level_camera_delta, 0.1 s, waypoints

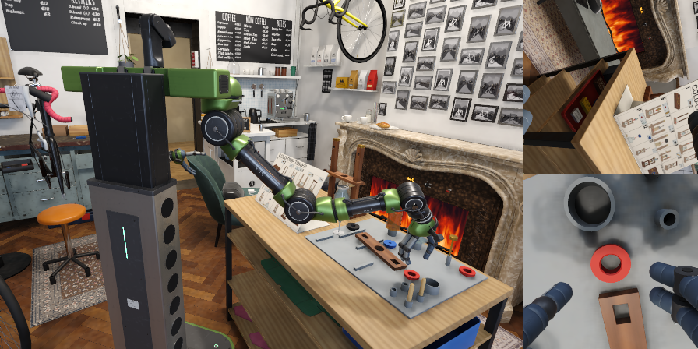R 537 564 878, -1 100 0, -97 0 -26, 64, tips 0 -41 145, 12 40 146, -12 40 147. L -350 474 1646, 87 40 30, 48 -84 -26, 126, tips 0 75 145, 12 -74 147, -12 -74 147. Base. Camera 657, 1 31 95, 100 -2 0

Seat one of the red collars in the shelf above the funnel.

R499512504500500500499t500500500i500500501m500500500 L500500499500500500500 B500500500
